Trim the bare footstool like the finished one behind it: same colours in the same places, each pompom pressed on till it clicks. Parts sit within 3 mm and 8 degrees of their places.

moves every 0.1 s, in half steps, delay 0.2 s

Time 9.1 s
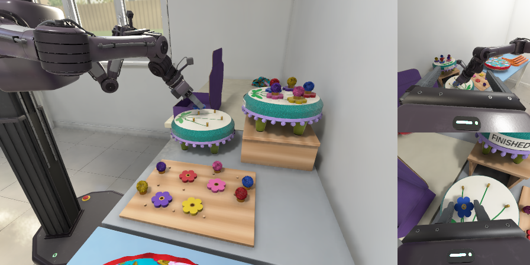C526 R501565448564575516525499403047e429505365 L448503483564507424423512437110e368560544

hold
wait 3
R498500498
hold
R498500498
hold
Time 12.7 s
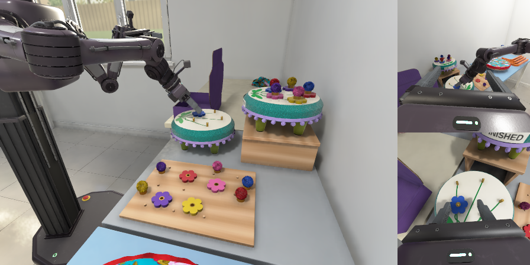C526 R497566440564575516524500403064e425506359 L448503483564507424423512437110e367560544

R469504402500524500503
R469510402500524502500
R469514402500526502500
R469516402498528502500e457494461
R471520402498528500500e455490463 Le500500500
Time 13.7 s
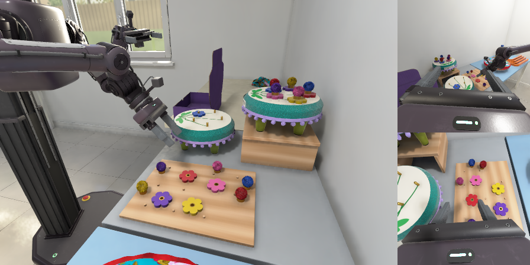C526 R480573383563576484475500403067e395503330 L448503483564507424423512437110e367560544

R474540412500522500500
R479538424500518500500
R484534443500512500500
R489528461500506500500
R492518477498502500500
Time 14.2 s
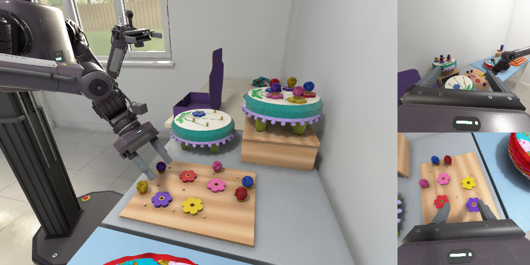C526 R473583359558577472456501410067e383502325 L448503482564507424423512437110e367560544

R495506492
R498500500
hold
hold
hold
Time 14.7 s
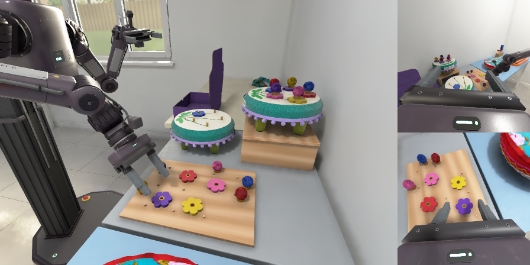C526 R472587354558576471455500411067e381502324 L448503482564507424423512437110e367560544

hold
R498498504
hold
R498498504
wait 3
R504514498
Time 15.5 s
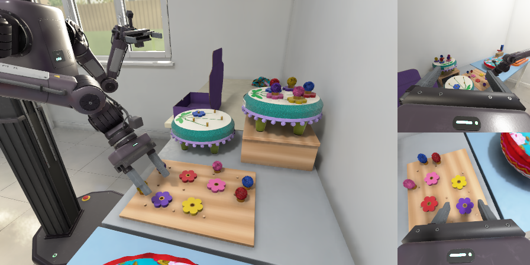C526 R472587355558576471455500411067e381502324 L448503482564507424423512437110e367560544

R510530495
R508534495
R506532494
R502528498
R500520502502500500481
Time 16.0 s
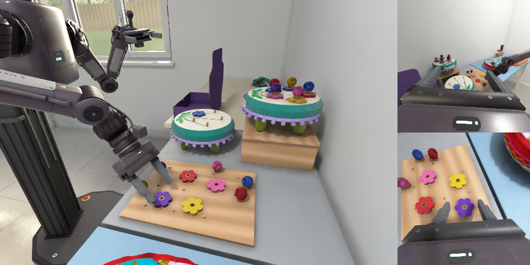C526 R474595353557576471455500411067e384504325 L448503482564507424423512437110e367560544

R498512500
R498506500
R498502502
hold
R498500502500500500492
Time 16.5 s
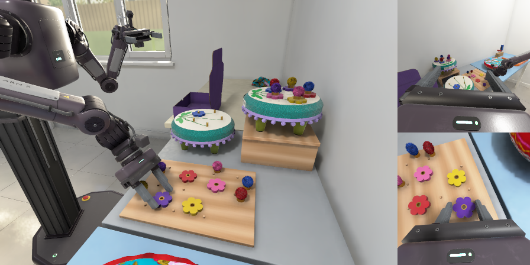C526 R475598353557577471455501411054e385505326 L448503482564507424423512437110e367560544

hold
hold
hold
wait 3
R500482504
R501466508
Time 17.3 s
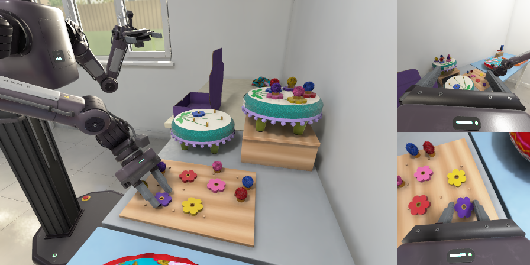C526 R475598353557577471454501411046e385505326 L448503482564507424423512437110e367560544

R508448525500498500500
R515436541500496500500
R526430562500490500500
R531432574498484500500
R534438583498482500500
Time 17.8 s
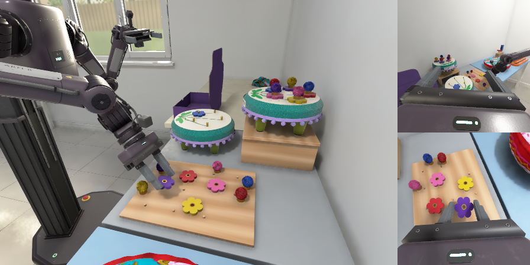C526 R478586360558577473457501410046e386504326 L448502482564507424423512437110e367560544

R536444587500480500500
R536450591500478500500
R537456593500478498500e560498536
R537460595500478500500
R537464595500476500500
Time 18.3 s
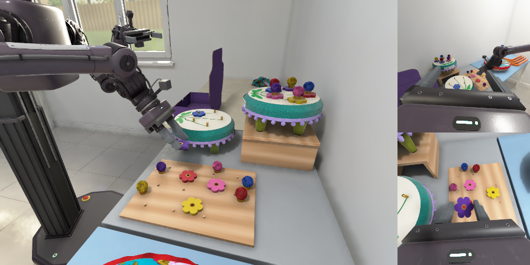C526 R488571384562577484475500403046e400505332 L448503482564507424423512437110e367560544

R537470597500476500500
R539472597500476500500
R539476599500476500500
R539480599500476498500
R539486599500478498500
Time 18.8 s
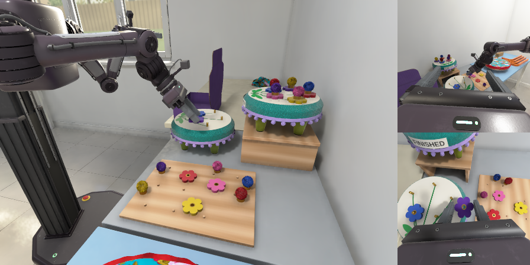C526 R501562413564577500500500400046e418505349 L448503483564507424423512437110e367560544

R539490599502478498500e541496565
R537498599502478500500e539496569
R535506595500482500500e537500573
R532516583500484498500
R523520564500488498500
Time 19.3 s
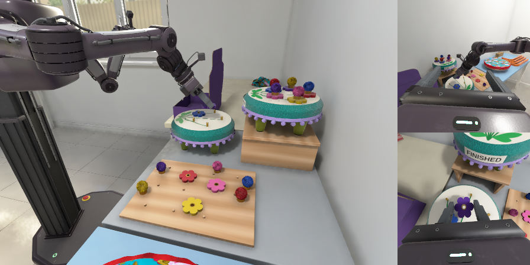C526 R511561439563577513519500402046e428504363 L448503483564507424424512437110e367560544

R513522539
R507516521
R502510506
R498502500500498500500
hold
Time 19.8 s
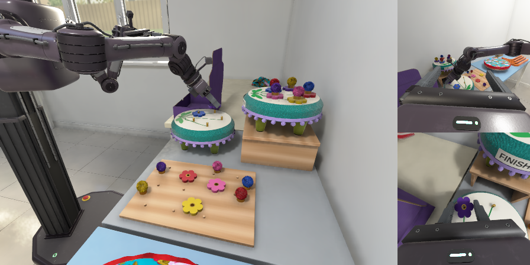C526 R517566452562577517526500403046e433506376 L448503483564507424423512437110e367560544

R498498498
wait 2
R498498496
hold
R496500496
hold
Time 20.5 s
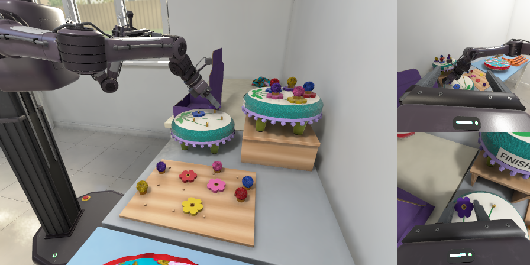C526 R517566452562577517527500404046e433506376 L448503483564507424423512437110e367560544

hold
R498498500
R498500500
R498504500
R498508500
R498508500
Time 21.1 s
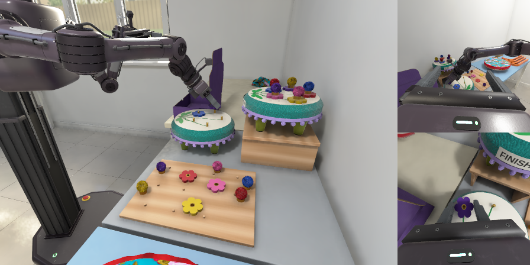C526 R517567451562577517527500404046e433507376 L448503483564507424423512437110e367560544

R498508500
R498508498
R498510498
R498510498
R498512500
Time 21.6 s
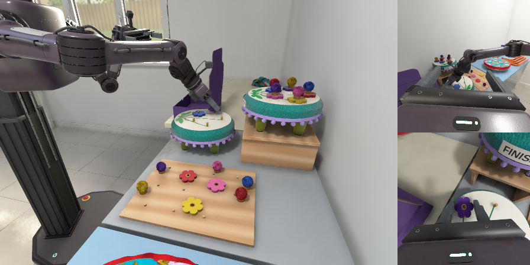C526 R517570452562576517527500404047e433508376 L448503483564507424423512437110e367560544

R498510500
R498506500
R496502498
R496500498
hold
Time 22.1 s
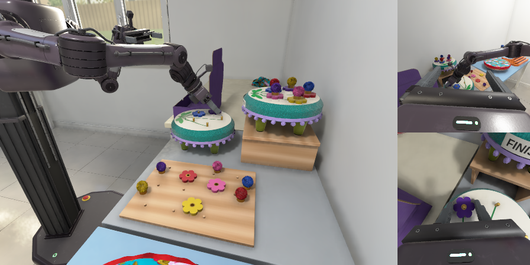C526 R517572452562577517527500404052e433509376 L448503483564507424423512437110e367560544

hold
R498498500500500500511
hold
hold
hold
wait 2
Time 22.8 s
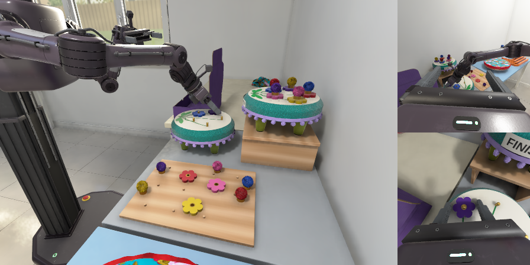C526 R517572452562577517527500404064e432509376 L448503483564507424423512437110e367560544

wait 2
R496484496
R495470490
R484468465
R473472436502498500500
R466478415502494500500
R463486405500492500500
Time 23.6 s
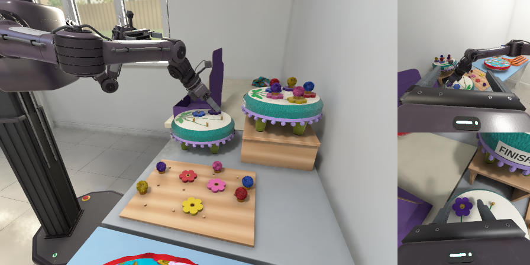C526 R515567447562577517527500404064e430507368 L448503483564507424423512437110e367560544

R463492405500490500500
R463494405500488500503
R463500405500488500500
R463506407500488500500
R463512407500488500500
